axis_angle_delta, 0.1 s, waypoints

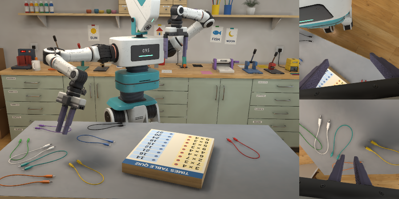R 418 -605 145, 11 -41 -91, 85 51 -13, 28. L 277 129 412, 0 0 -100, 0 100 0, 128. Base. Camera 1597 -873 660, -81 50 -30, 53 85 1

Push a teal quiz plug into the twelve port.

right position: 0.2 -3.0 -1.5; rotation: -0.33 -0.52 -0.78 4.7
left position: 0.0 0.0 0.0
base: 0.0 0.0 0.0
